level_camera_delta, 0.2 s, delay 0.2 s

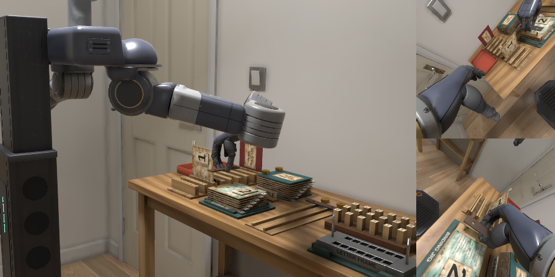R 55 340 1393, -2 100 2, -66 -3 75, 18, tips 15 29 124, 24 62 125, 6 61 125, -10 43 56, -22 42 51. L -266 184 1586, -10 99 -7, -92 -12 -37, 96, tips 15 12 123, 21 -106 124, 4 -106 125, -13 -107 122, -28 -104 102. Base. Camera 443, 0 18 98, 100 -2 0

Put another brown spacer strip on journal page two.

R499508500500499500485t501512497i499494498m500494498r500500500l501499501 L500500500 B500500500
